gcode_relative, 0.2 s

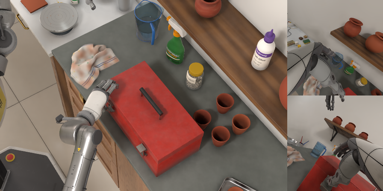R 471 200 167, 21 65 -73, 24 69 68, 75, tips 11 7 134, 25 97 135, 6 98 135, -11 98 131. L 399 429 441, 74 -8 -67, 10 -97 23, 104, tips 9 10 133, 25 -112 135, 7 -113 135, -11 -113 131. Camera 766 -678 1621, -9 53 -85, 98 19 1

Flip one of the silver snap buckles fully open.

T1 G91 G1 X-5.8 Y-7.4 Z-5.3 A2.0 B-0.4 C-0.1 S79.5
T1 M100 (thumb) -0.1 -1.5 -0.1
T2 G91 G1 X0.0 Y0.6 Z-0.1
